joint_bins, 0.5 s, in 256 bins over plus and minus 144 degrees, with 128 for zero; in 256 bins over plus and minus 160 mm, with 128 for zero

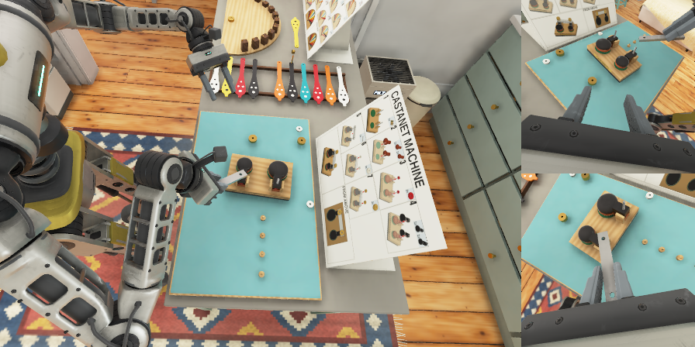R joints 28 41 -35 139 -139 98 36, 385 -142 150, 48 21 -85, 41 -91 0, 19. L joints 23 50 -25 111 -89 61 -42, 446 146 150, 28 -77 -57, -94 -34 0, 54. Torso joints 445. Base. Camera 367 -435 745, 18 44 -88, 97 -24 8

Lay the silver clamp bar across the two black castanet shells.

143 124 102 123 108 135 164 24 128 128 128 128 128 128 128 125 128 128 128 128
